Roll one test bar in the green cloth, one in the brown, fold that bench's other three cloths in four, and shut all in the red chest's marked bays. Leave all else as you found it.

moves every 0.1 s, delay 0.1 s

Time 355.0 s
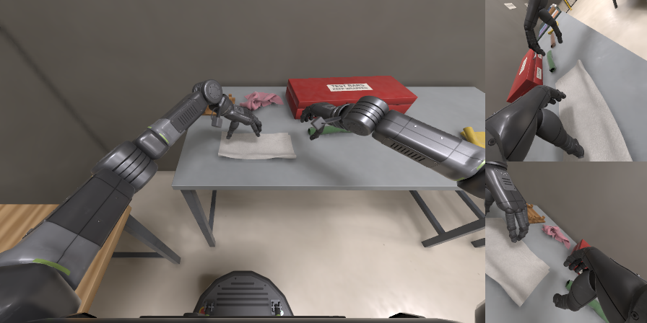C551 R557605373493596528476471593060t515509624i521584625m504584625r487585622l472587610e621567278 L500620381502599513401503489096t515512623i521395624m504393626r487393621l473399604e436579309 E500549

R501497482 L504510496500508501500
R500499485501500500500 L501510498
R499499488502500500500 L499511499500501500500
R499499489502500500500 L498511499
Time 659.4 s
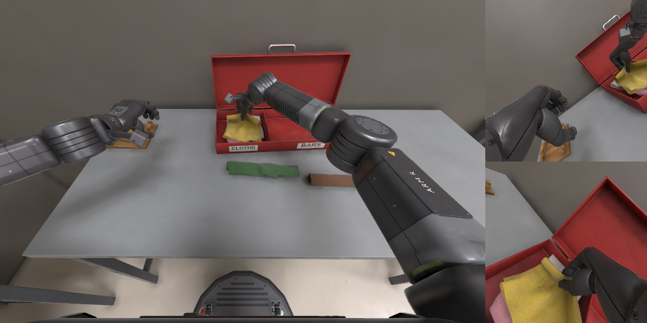C551 R498614404495599511461488591000t515537626i520552626m503552627r487547621l472548609e558565313 L432587356506586550491550414040t514480624i521426625m504425625r487425622l473423609e367555259 E500549

hold
hold
hold
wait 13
R501499501502501501500t503526490i500487495l500501500
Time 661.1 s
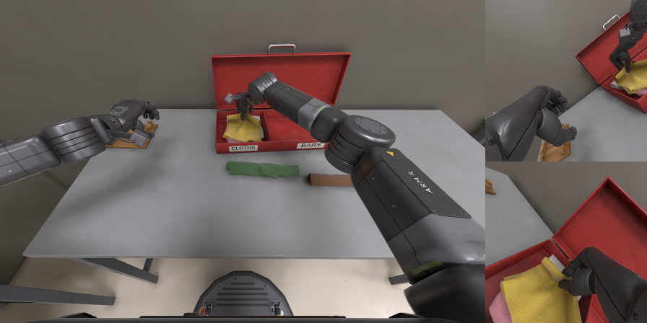C550 R498614404495599511460488591000t515537626i520552626m503552627r487547621l472548609e557565313 L432587356506586550491550414040t514480624i521426625m504425625r487425622l473423609e367555259 E500549

R500500503505501502500t502520493i500491496m501493496r500502500l500502500
R500501505507502503500t501506497i500501499m501502498r500508501l499510501
R501501507509503503500t500505498i500502500m501500498r500505500l500505500
R502500507512504504500t500500498i500507499m501506498r500508500l500509500e510504499
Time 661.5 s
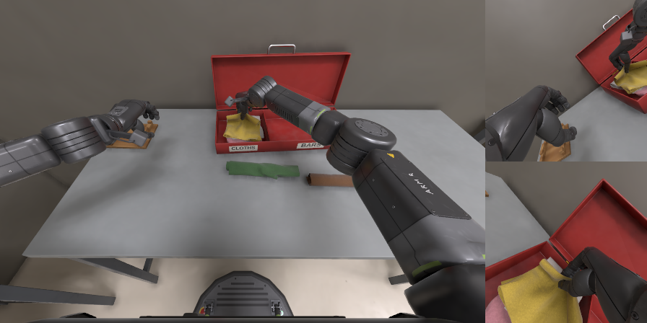C550 R498614407492598519463479591002t515536625i521551626m504553626r487552622l471554610e558567313 L432587356506586550491550414040t514480624i521426625m504425625r487425622l473423609e367555259 E500549

R502499505514504506500t501504499i501506500m500502499r500502500l501502499e514508498
R502498504514504506500t500497499i500510497m500507499r500507500l500506500
R502498503513504505500t500498499i500505499m500503500r500503500l501503500
R502496502510505503500t500492500i500506500m500507500r500508500l500508500
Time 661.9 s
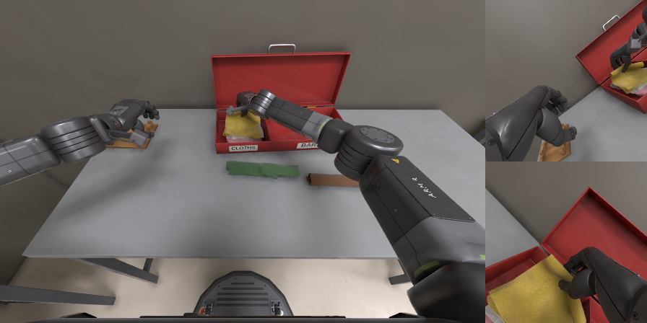C551 R498614410487591539471459586008t515536624i521560624m504559625r487558621l472560609e564570312 L432587356506586550491550414040t514480624i521426625m504425625r487425622l473423609e366555259 E500549

R502491502507505502500t500495500i500502501m500503500r500504500l500504500
R502486502504504501500t500491501i500507501m500508501r500509500l500508500
R503482501502505501500t500488500i500511500m500511500r500511500l500511500
R504473499502507501500i500510500m500510500r500510500l500510500
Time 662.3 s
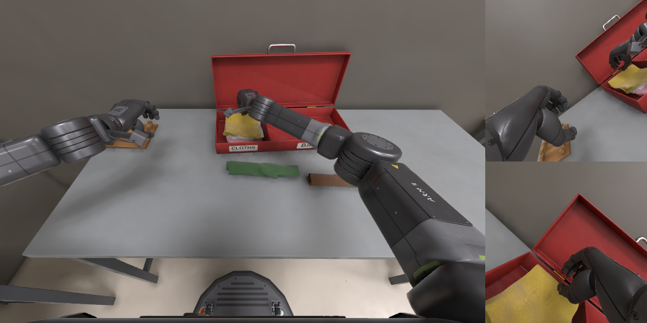C551 R499610412488587548478451584024t515528624i521566625m504566625r487567621l472568609e565574311 L432587356506586550491550414040t514480624i521426625m504425625r487425622l473423609e367555259 E500549

R506468497501508500500t500494500e503486503
R507468496500507500500
R506473496500505500500
R504484497
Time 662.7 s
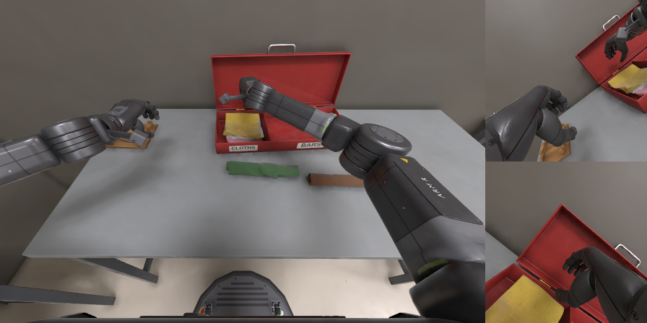C550 R501596411492586550488449585040t515519624i521574625m504574625r487575621l472576609e567568312 L432587356506586550491550414040t514480624i521426625m504425625r487425622l473423609e366555259 E500549

hold
hold
B500499500
B500492500
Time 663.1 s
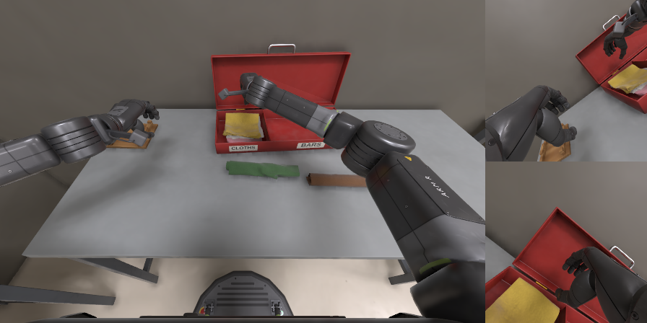C551 R501595411493586550488450586040t515519624i521574625m504574625r487575621l472576609e567568312 L432587356506586550491550414040t514480624i521426625m504425625r487425622l473423609e366555259 E500549

R501499499500501500500 B500479500
L505497499500500501500 B500465500
B500454499
B500445498
